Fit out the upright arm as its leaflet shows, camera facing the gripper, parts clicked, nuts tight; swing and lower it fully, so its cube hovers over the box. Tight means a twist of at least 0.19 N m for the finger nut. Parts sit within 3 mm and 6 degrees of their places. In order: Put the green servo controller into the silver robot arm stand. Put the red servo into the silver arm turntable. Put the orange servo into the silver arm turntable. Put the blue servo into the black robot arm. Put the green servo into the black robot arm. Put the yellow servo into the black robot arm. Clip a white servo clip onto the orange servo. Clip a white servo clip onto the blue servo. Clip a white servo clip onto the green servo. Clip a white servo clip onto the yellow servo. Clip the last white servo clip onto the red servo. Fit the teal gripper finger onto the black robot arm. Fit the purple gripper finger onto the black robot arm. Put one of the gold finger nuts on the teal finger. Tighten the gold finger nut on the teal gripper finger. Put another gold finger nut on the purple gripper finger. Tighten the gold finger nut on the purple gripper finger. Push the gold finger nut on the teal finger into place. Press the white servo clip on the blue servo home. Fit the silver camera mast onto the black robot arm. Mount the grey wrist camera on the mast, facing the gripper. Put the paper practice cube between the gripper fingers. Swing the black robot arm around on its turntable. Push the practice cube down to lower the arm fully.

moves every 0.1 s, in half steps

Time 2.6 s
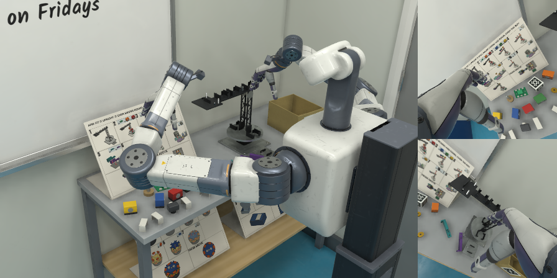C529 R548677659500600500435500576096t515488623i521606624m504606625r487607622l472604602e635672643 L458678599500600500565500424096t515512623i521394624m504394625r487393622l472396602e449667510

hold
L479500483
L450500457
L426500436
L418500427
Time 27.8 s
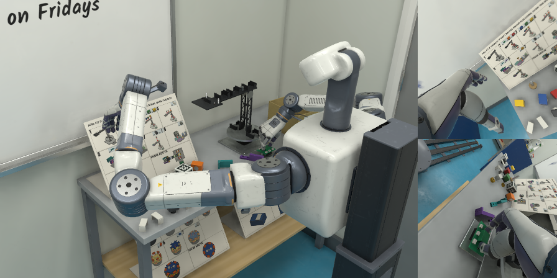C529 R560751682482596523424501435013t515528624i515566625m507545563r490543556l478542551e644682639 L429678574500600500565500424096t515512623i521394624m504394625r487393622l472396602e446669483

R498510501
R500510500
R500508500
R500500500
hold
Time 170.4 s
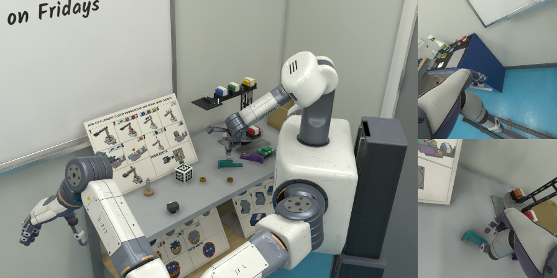C529 R517747658500600500493500600012t515528624i515566625m507544574r490541566l479539560e588653638 L408678452500600500598500480096t515512623i521394624m504394625r487393622l472396602e478669391

R499522498t500503499i500497499
R497542495t501507498i501492498m500500498r500500498l500500498
R498540494t500502500i500497500m499500500r500499500l500500499
Rt501504499i501496499m500500499r500500499l500500499
Rt500507498i501494498m500500497r500500497l501500497
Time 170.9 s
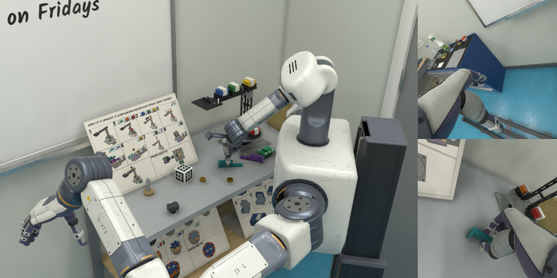C529 R516754658500600500493500600005t515532623i516561624m506543573r490540565l479539558e585657639 L408678452500600500598500480096t515512623i521394624m504394625r487393622l472396602e478669391

Rt500498501i500502501m500500501r500500501l500500501
hold
Rt500498501i500501501m500500502l500500502
Rt501508498i501492497m500500498r500501498l500500499
Rt501515496i502485495m500500497r500500497l501500497
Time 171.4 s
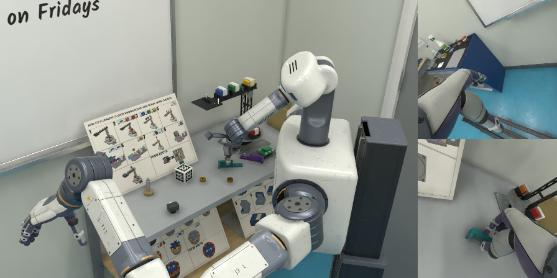C529 R516753658500600500493500600002t516534623i516558624m506543573r490540564l478539558e585656639 L408678452500600500598500480096t515512623i521394624m504394625r487393622l472396602e478669391

Rt500503501i500498501m500500501r500500501l500500501
Rt499500500i500501500m500500502r500500502
Rt501505498i501495498m500500499r500501500l500501500
Rt501511496i501489496m500500497r500500497l501500497
Rl501501497
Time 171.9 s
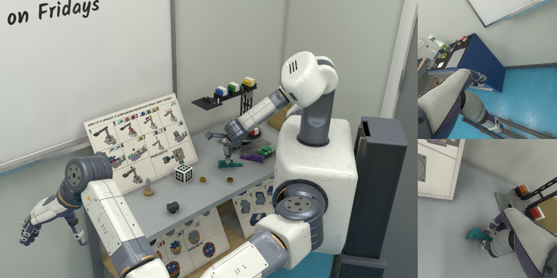C529 R516753658500600500493500600000t515535623i516558624m506543571r490541563l479539557e585656639 L408678452500600500598500480096t515512623i521394624m504394625r487393622l472396602e478669391

Rt501511497m500500497r500500497l501501498
Ri502489496m500500497r500500497l500500498
Rt501512496m500500497l500500498
Ri502488496m500500497r500500497l500500498
R500492500
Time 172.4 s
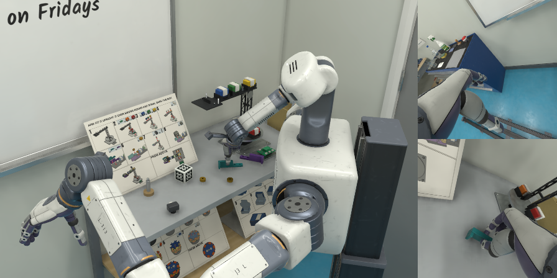C529 R516753658500600500493500600000t515535623i516557625m507544567r491540559l479540554e585656639 L408678452500600500598500480096t515512623i521394624m504394625r487393622l472396602e478669391

R500476500500498500500m500500497r499501497l500501498
R501454497501492502500
R503430491499482503500
R504410485499472503500m500501498r500501499l500501498
R505398482499466503500
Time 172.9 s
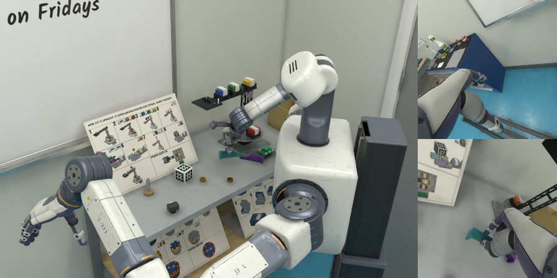C529 R517738656499600500479499598000t515535623i516557625m507544564r490541557l478541552e592647636 L408678452500600500598500480096t515512623i521394624m504394625r487393622l472396602e478669391

R503392483501466502500e563436458
R500388486501466502500r500501499
R494388487499470503500
R488390489499474503500
R479392490500478500500
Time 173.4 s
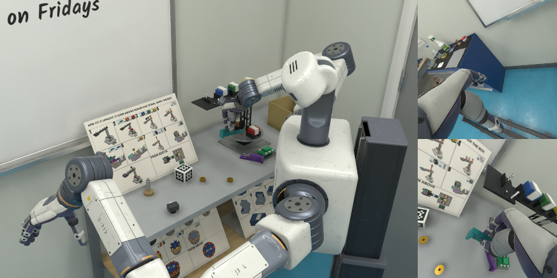C529 R515711652497600500455498589001t515536623i516557625m507545563r490542556l478542551e605633625 L408678452500600500598500480096t515512623i521394624m504394625r487393622l472396602e478669391

R474392493500482500500
R469392497499486498500
R466394499499488498500
R458398506499490498500
R451404516499490498500
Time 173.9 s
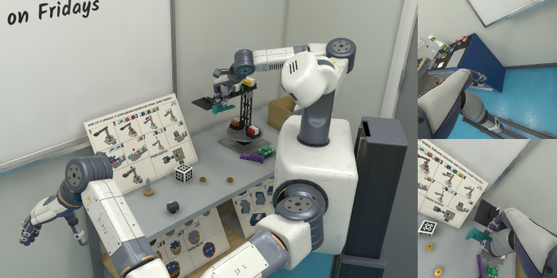C529 R507684652498600500445499584001t515536623i516557625m507545563r490542556l478542551e605629623 L408678452500600500598500480096t515512623i521394624m504394625r487393622l472396602e478669391

R440422533499490498500
R429444552501488497500
R426474569501488497500
R428502576500488500500
R439518571500490500500
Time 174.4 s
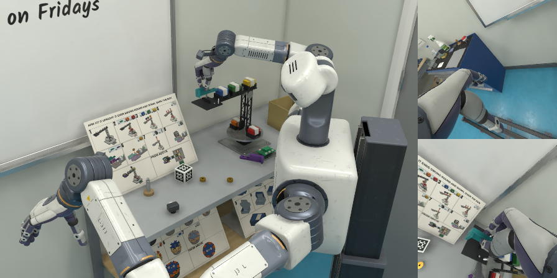C529 R490675667500600499437501577001t515536623i516557625m507545563r490542556l478542551e589638634 L408678452500600500598500480096t515512623i521394624m504394625r487393622l472396602e478669391

R456526556
R473522535503498501500
R487512516
hold
hold
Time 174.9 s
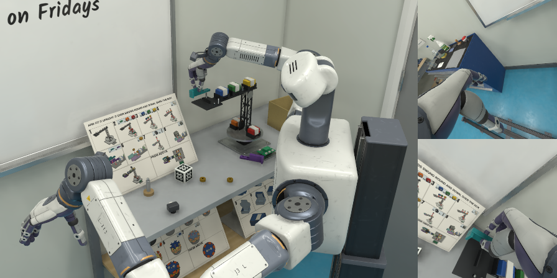C529 R485679673500600500435500576001t515536623i516557625m507545563r490542556l478542551e582644638 L408678452500600500598500480096t515512623i521394624m504394625r487393622l472396602e478669391

hold
R499500498501500502500
R498502497501502504500
R497506495502504506500
R498508497502504506500
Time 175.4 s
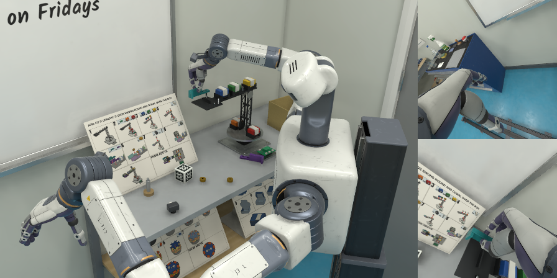C529 R485680672497600501437498577001t515536623i516557625m507545563r490542556l478542551e582644638 L408678452500600500598500480096t515512623i521394624m504394625r487393622l472396602e478669391

R499510498
R500512500
R500512500
R500512500
R500512500
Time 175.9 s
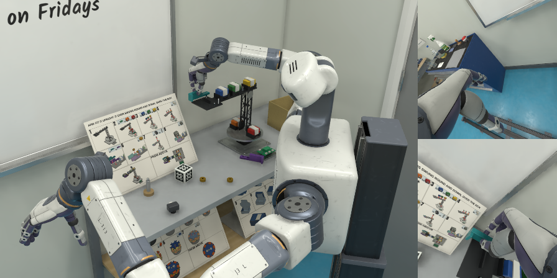C529 R484683672496600501437497578001t515536623i516557625m507545563r490542556l478542551e583645638 L408678452500600500598500480096t515512623i521394624m504394625r487393622l472396602e478669391

R500512500
R500512500
R500512500
R500510500
R500510500
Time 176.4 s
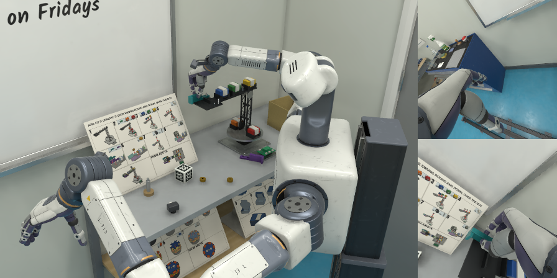C529 R484686672496600501437497578001t515536623i516557625m507545563r490542556l478542551e584645638 L408678452500600500598500480096t515512623i521394624m504394625r487393622l472396602e478669391

R500510500
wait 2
R500506500
hold
R500500500
hold
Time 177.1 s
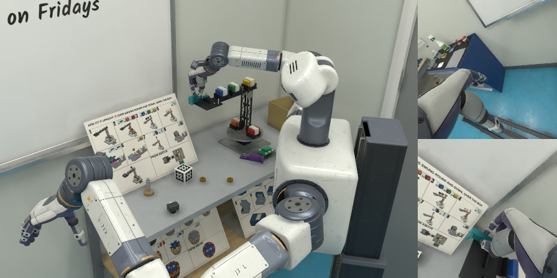C529 R485686672496600501437497578000t515536623i516557625m507545563r490542556l478542551e584645638 L408678452500600500598500480096t515512623i521394624m504394625r487393622l472396602e478669391

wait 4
Rt501508498i501491497
Rt500502499i500497499
Rt500499500i500501500
Rt500497500i500504500
Rt500496500i499505500
hold
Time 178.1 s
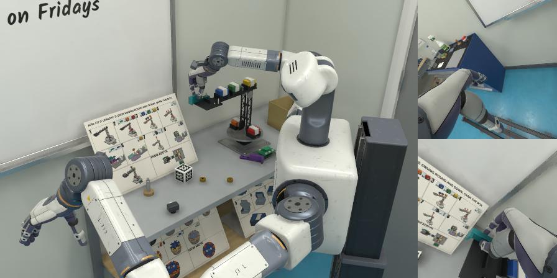C529 R485686672496600501437497578005t515532624i516561625m507545563r490542556l478542551e584645638 L408678452500600500598500480096t515512623i521394624m504394625r487393622l472396602e478669391

Ri499503500m500500502r500499502l500499501
Rt500498500i500503500m500499505r500497503l501497503
Rm500499504r500498506l500499504
Rt500498501m500499507r500499504l500499503
R502496499r500500503l500500506
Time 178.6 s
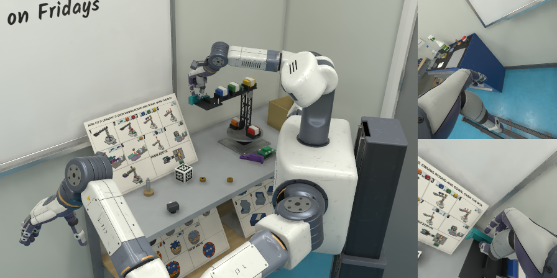C529 R485686672496600501437497578010t515529624i515565625m507543568r490540561l478540554e584645638 L408678452500600500598500480096t515512623i521394624m504394625r487393622l472396602e478669391

R507480496502496499500m499500505r500500502
R515466490503488501500r500500502
R528468484506478501500m500500502r500500502
R542482477507468500500r500500502
R552496473509462499500r500500502
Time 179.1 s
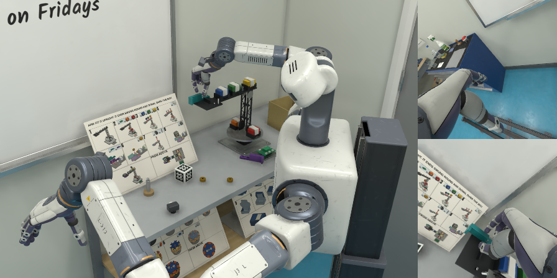C529 R489681669496600504427494568011t515528625i515566625m506543573r490540564l478540559e591639634 L408678452500600500598500480096t515512623i521394624m504394625r487393622l472396602e478669391

R554502473508460502500r500500502
R553504475508460502500
R553506475508460502500
R551510476508460502500
R552514477508458502500
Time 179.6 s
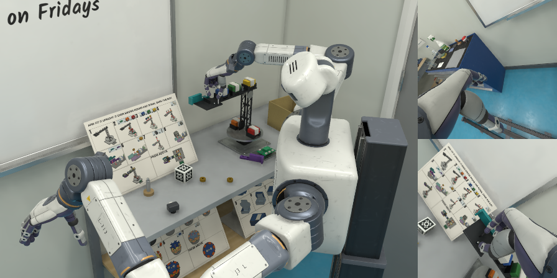C529 R502682663492599510409489539011t515528625i515566625m507543574r490540566l478540559e607636625 L408678452500600500598500480096t515512623i521394624m504394625r487393622l472396602e478669391

R551520483509458499500
R551528486509458499500
R548538490509458499500
R547546495508458502500
R544554502508460502500
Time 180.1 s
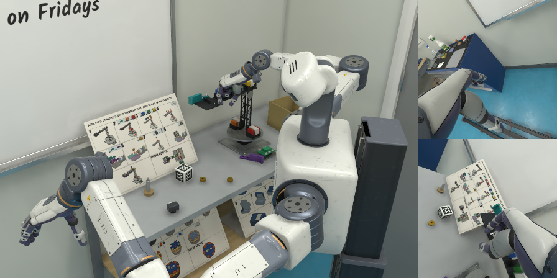C529 R515690660488598514401487504011t515528625i515566625m507543574r490540566l478540559e618644620 L408678452500600500598500480096t515512623i521394624m504394625r487393622l472396602e478669391

R543562507507460500500
R542564508509458499500
R540566510509458499500
R538564511510458501500
R538566511510458501500
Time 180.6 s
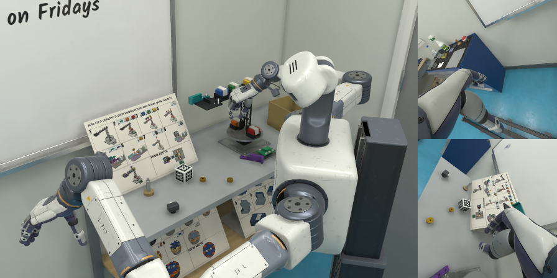C529 R525705662481597516406487469011t515528625i515566625m507543574r490540566l478540559e622656619 L408678452500600500598500480096t515512623i521394624m504394625r487393622l472396602e478669391

R537566512509458499500
R538566513509458499500
R536566514509460499500
R535566513509460499500
R535566513509460499500
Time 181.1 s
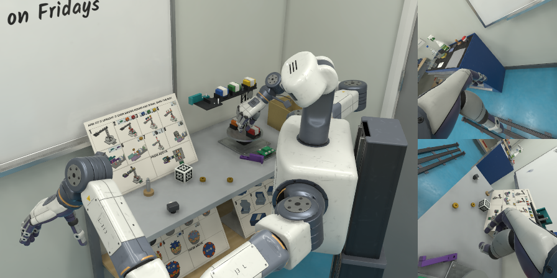C529 R533722665476596516423491437011t515528625i515566625m507543574r490540566l478540559e620664621 L408678452500600500598500480096t515512623i521394624m504394625r487393622l472396602e478669391

R536564514510458501500
R536564514510458501500
R536566514509460499500
R533566514509460499500
R532564515509462499500
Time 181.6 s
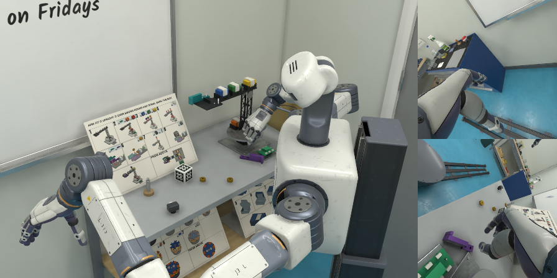C529 R542738668470594514449496414011t515528625i515566625m507543574r490540566l478540559e614669625 L408678452500600500598500480096t515512623i521394624m504394625r487393622l472396602e478669391

R527558511507468500500
R519548507504478499500
R511530502502488499500
R503510501502496499500
R500502500
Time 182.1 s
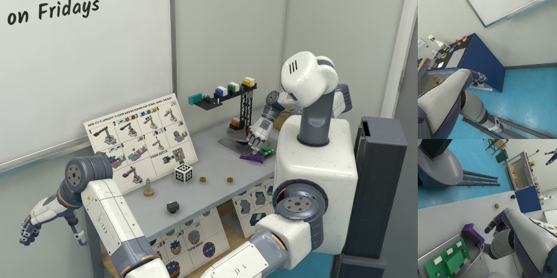C529 R546748670468594512465500406011t515528625i515566625m507543574r490540566l478540559e610671628 L408678452500600500598500480096t515512623i521394624m504394625r487393622l472396602e478669391

hold
Rt500502500i499500500
R500514500t501504499i500499500
R500536500500502500500t501508498i501494499m500500499r500501498l501500499
R502540499t500503500i500498500m500501500r500501500l501499500
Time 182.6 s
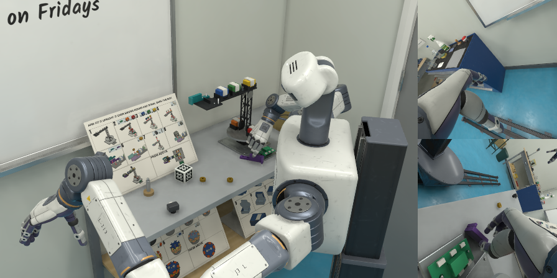C529 R546752670468594512464500407005t515533623i516563625m507543573r490540565l479540559e609671629 L408678452500600500598500480096t515512623i521394624m504394625r487393622l472396602e478669391

Rt501506499i501494499m500500499r500500499l501500499
Rt499497501i499502501m499500501r500500501l500500501
R500500500t500496501l500500501
hold
hold
Rt500506500i501495500
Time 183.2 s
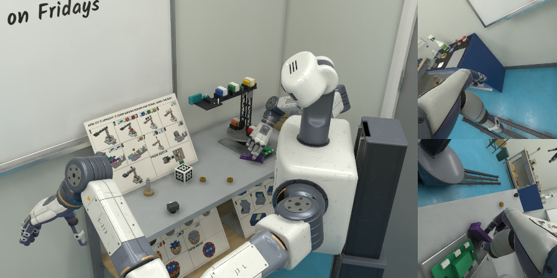C529 R546754670468594512464500407008t515531625i515564626m506543574r490541566l479539560e608672629 L408678452500600500598500480096t515512623i521394624m504394625r487393622l472396602e478669391

hold
Ri501494500
Rt500505500i500494500
Rt500505498i500495498l500500499
Rt501510496i501490496m500500498r500500498l500500498
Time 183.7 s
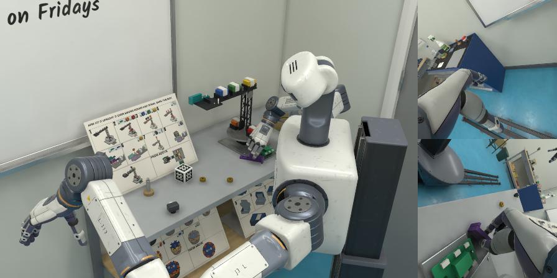C529 R546754670468594512464500407001t515535625i516559626m506543574r490541566l479539560e608672629 L408678452500600500598500480096t515512623i521394624m504394625r487393622l472396602e478669391

Rt502515494i503486494m501500497r500500497l501500497
hold
Rm500500497r500500497l501501497
Rt501514495m500500497r500500497
Rm500500497l500500498
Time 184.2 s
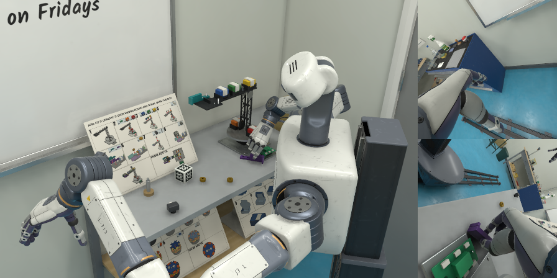C529 R546754670468594512464500407000t515537624i517558625m506543570r490540562l479540555e608672629 L408678452500600500598500480096t515512623i521394624m504394625r487393622l472396602e478669391

Rm500500497r500500497l500500498
R500496500
R497482499500504500500m500500497r500501497l500501498
R493466497500508500500
R486452493500520500500m500500497r499501498l500501498
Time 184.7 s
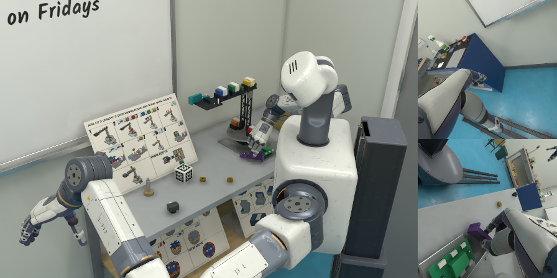C529 R546750670469594513461500408000t515537624i517558625m506544566r491541558l479541553e610671628 L408678452500600500598500480096t515512623i521394624m504394625r487393622l472396602e478669391

R478446488502530499500
R473442484502536499500
R470440487502540499500t502514496m500501499r500501499l500501499
R468438485500542500500
R468440485500542500500
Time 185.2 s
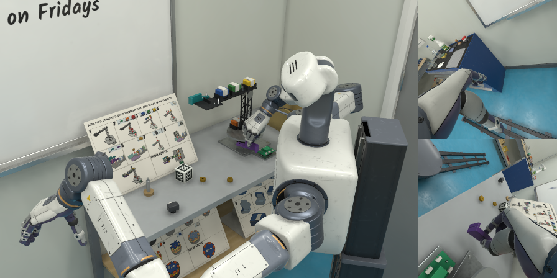C529 R539736667475594523436502424000t515537624i517558625m506544563r490542556l478542551e619667622 L408678452500600500598500480096t515512623i521394624m504394625r487393622l472396602e478669391

R468440485500540500500
R467440486502540499500
R467438486502540499500
R467440486500540500500
R467438486500542500500
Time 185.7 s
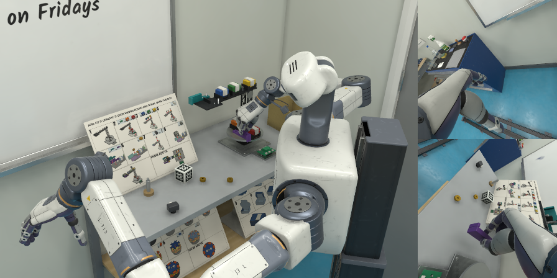C529 R532721664486594530413503450000t515537624i517558625m506544563r490542556l478542551e623658618 L408678452500600500598500480096t515512623i521394624m504394625r487393622l472396602e478669391

R467438486500542500500
R466440484500542500500t503514495i501486495m500501499r500501499
R466440484501542502500
R466438484501542502500
R466438484501540502500
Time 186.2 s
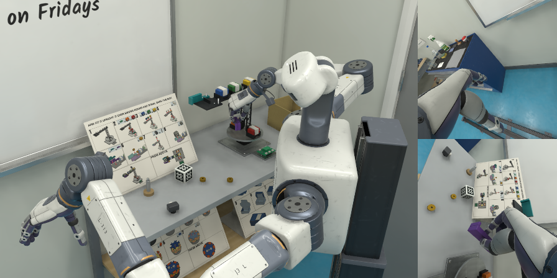C529 R524706660497594534401503484000t516537624i516559625m506545562r490543556l478542551e621644617 L408678452500600500598500480096t515512623i521394624m504394625r487393622l472396602e478669391

R464438486499540503500
R465440487498542501500
R465440487500542500500
R463440488500542500500
R463444488501542502500
